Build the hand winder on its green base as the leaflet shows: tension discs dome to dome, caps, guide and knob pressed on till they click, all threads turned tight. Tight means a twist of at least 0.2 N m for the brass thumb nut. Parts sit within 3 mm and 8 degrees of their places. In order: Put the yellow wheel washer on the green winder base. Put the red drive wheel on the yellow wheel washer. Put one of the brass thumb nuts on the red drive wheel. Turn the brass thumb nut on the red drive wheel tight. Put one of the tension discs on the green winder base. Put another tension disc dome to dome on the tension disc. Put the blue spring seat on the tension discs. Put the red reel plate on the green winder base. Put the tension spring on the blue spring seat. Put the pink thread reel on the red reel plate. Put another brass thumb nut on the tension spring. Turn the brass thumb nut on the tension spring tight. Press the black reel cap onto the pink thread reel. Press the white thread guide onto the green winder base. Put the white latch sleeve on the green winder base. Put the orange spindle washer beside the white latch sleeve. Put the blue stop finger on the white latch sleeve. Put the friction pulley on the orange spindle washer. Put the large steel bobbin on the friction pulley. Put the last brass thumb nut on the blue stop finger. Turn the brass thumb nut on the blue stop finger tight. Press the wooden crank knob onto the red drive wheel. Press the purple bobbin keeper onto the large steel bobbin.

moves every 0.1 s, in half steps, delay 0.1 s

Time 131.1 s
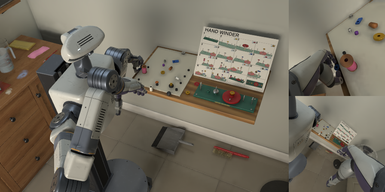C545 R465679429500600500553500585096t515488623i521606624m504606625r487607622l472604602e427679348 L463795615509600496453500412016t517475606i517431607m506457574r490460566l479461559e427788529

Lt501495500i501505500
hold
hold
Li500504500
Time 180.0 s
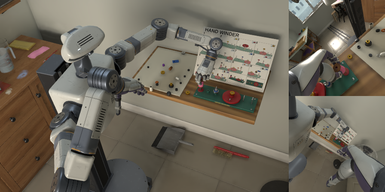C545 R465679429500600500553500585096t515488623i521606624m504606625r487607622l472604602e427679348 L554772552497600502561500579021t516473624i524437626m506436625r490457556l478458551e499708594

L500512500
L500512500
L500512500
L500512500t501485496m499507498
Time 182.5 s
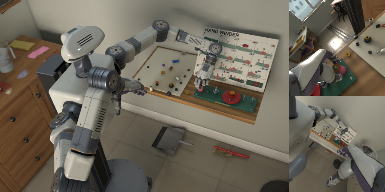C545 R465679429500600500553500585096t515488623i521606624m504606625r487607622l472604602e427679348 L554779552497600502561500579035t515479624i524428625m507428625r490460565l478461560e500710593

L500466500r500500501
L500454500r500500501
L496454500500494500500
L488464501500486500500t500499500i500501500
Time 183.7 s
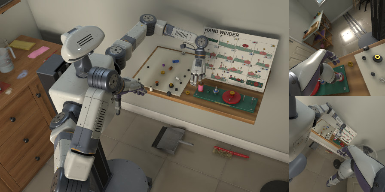C545 R465679429500600500553500585096t515488623i521606624m504606625r487607622l472604602e427679348 L544772552498600501523500597033t515477624i524429625m507429625r490460566l479461560e482706606

L470538494499460497500
L472540493499462497500
L477536493498466499500
L481532493500470500500
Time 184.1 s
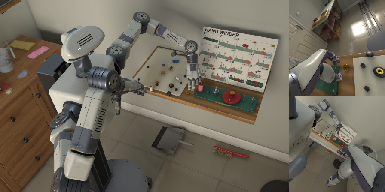C545 R465679429500600500553500585096t515488623i521606624m504606625r487607622l472604602e427679348 L538779551500600500496500600033t515477624i524429625m507429625r490460566l479461560e473704610

L487524495500478500500e481502506
L490516497501486498500
hold
hold
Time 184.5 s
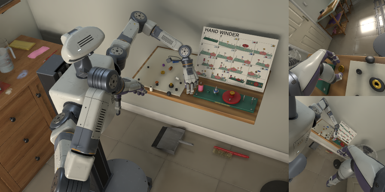C545 R465679429500600500553500585096t515488623i521606624m504606625r487607622l472604602e427680348 L535784550500600500480500598033t515477624i524429625m507429625r490460566l479461560e468704611

hold
L500502500
hold
hold
hold
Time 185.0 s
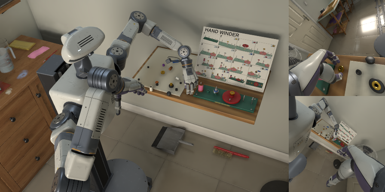C545 R465679429500600500553500585096t515488623i521606624m504606625r487607622l472604602e427680348 L535785549500600500479500598033t515477624i524429625m507429625r490460566l479461560e468704611

L500508500
L500518500500498500500
L500524500
L500522500
L500516500
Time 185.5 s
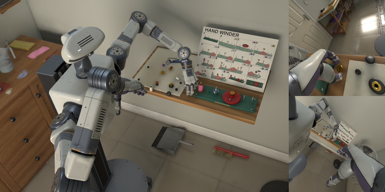C545 R465679429500600500553500585096t515488623i521606624m504606625r487607622l472604602e427680348 L535787549500600500478500598033t515477624i524429625m507429625r490460566l479461560e469704611

L501510498
hold
hold
hold
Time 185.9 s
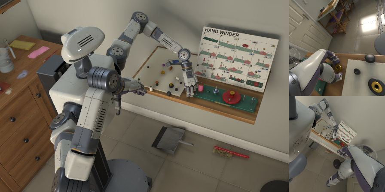C545 R465679429500600500553500585096t515488623i521606624m504606625r487607622l472604602e427680348 L535790549500600500478500598033t515477624i524429625m507429625r490460566l479461560e470705611

Lt500496500i500505500m500505500
hold
Lt500496500i500505500m500505500
Lt500496500i500505500m500505500
Li500505500m500505500
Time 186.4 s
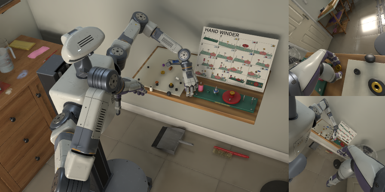C545 R465679429500600500553500585096t515488623i521606624m504606625r487607622l472604602e427680348 L535790549500600500478500598023t515473624i524435625m507435625r490460566l479461560e470705611

Lt500496500i500505500m500505500
Lt500499500i500501500m500501500
Lt500494499i499502499m499503499r500500499l500500499
Lt501488497i499504499m499505498r500500497l500500497
Lt501485496i499507498m499507497
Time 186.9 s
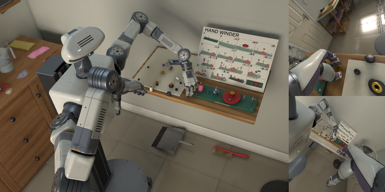C545 R465679429500600500553500585096t515488623i521606624m504606625r487607622l472604602e427680348 L535790549500600500478500598021t515473625i524438626m506436626r490460566l479461560e470705611

Lm500507497r500500497l501500497
Lt501485496i499508498m500509497r500500497l501499497
Lt501488497i499506498m500507497r500500497
Lt500490498i499504499m500506498r500500497l500500498
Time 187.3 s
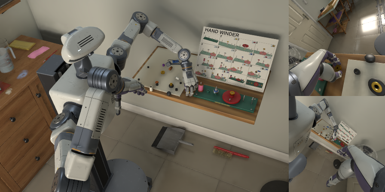C545 R465679429500600500553500585096t515488623i521606624m504606625r487607622l472604602e427680348 L535790549500600500478500598018t515471624i524439625m506437625r490460562l479461556e470705611

Lr500500497l500500498
L500498500l500500498
L500488500t500489497r499499498l500499498
L502476501500498500500
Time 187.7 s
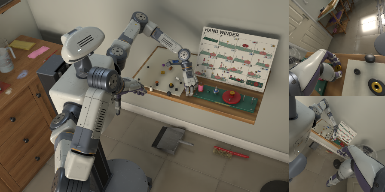C545 R465679429500600500553500585096t515488623i521606624m504606625r487607622l472604602e427680348 L535790549500600500478500598018t515472625i524439625m506437626r491460558l479460553e470705611

L508460493498488499500
L516448486499476497500r500499499l500499499
L529442479499464497500
L540442478499454497500
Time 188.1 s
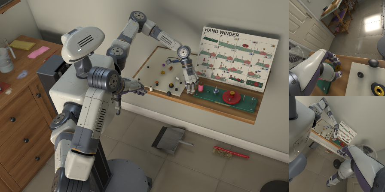C545 R465679429500600500553500585096t515488623i521606624m504606625r487607622l472604602e427680348 L536783548501600500471501596018t515471624i524439626m506437626r490459557l479459552e468704611

L551444479499448497500r500498499
L559448481499442497500
L569456483498440499500
L574462486498440499500
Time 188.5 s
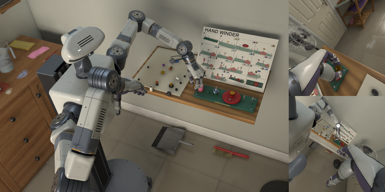C545 R465679429500600500553500585096t515488623i521606624m504606625r487607622l472604602e427680348 L546772544502600500441501581018t515471624i524439626m506437626r490457556l478458551e468703611

L578470492498440499500
L578480497499440497500t501488497i499505498m500507497
L574490499499440497500t501487496i499506498m500508497e552510477
L567500500498444499500t501485496e552508477
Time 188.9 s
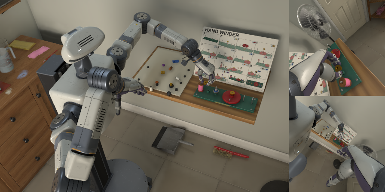C545 R465679429500600500553500585096t515488623i521606624m504606625r487607622l472604602e427680348 L562765542503600500411503546018t515471624i524439625m506437626r490457556l478458551e479706607

L554512500498450499500e550508476
L543522499498456499500e542512479
L527524500498468499500i498506498m499509496e528510485
L514522498498480499500e519506489
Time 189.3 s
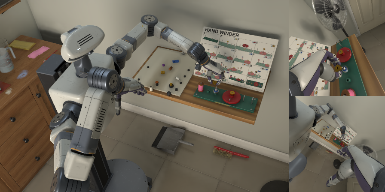C545 R465679429500600500553500585096t515488623i521606624m504606625r487607622l472604602e427679348 L573768542504600499401504515018t515471624i524439625m507437626r490457556l478458551e487708603

Lt501490497i499504499m500507497
Lm500506498
L500500500
hold
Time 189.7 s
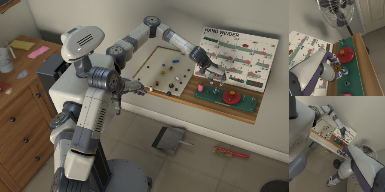C545 R465679429500600500553500585096t515488623i521606624m504606625r487607622l472604602e427679348 L574770542504600499401504509018t515471624i524439625m506437625r490457556l478458551e488708602

hold
L501502498502500501500
L502502496504500506500
L502504496503500508500
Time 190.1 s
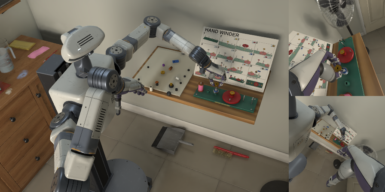C545 R465679429500600500553500585096t515488623i521606624m504606625r487607622l472604602e427679348 L574770542504600499401504509018t515471624i524439625m506437626r490457556l478458551e489708602

L502504496
L500508500
L500508500
L499508502
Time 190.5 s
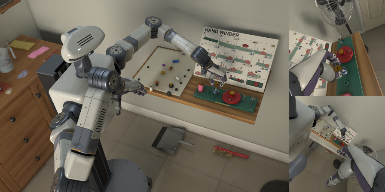C545 R465679429500600500553500585096t515488623i521606624m504606625r487607622l472604602e427679348 L574771541500600501400500509018t515471624i524439625m506437626r490457556l478458551e490708601

L500506500
L500506500t499490498
L500506500
L500506500
